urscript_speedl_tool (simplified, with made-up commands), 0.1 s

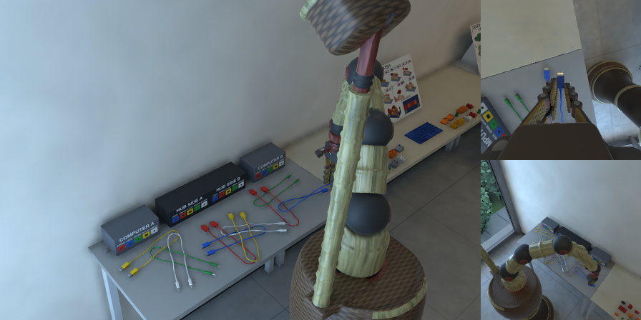R 406 1328 1608, 0 100 0, 45 0 -89, 15. Base. Camera 1423, 2 61 79, 100 -3 0

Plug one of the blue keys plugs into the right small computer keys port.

speedl(in_tool([0.000, 0.000, 0.000, 0.00, 0.00, 0.00]), a=5)
rq_move(237)
set_base([0.000, 0.000, 0.00])
